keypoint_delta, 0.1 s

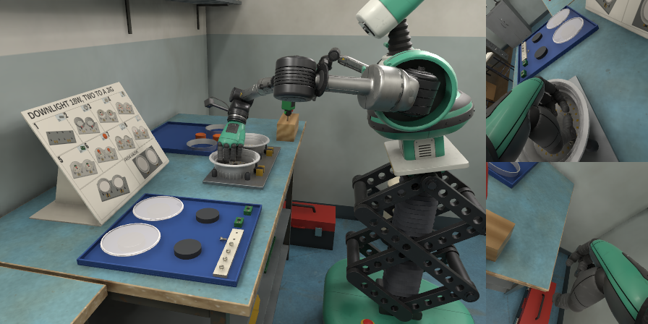R 293 330 1676, 0 100 1, -92 -1 40, 35, tips 15 13 125, 15 81 125, 6 43 74, -10 40 66, -22 39 59. L -57 420 1052, -9 100 1, 21 1 98, 0, tips 17 -35 106, 19 -56 108, 7 -45 64, -10 -42 58, -22 -41 52. Base. Camera 1229, 0 36 93, 100 0 0

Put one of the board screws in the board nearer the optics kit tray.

R500500500504500498496500502t501499500i501499500m500500500r500501499l500500500 L500500500501500505499500495t500503500i499494500m500500504r500500503l500501502
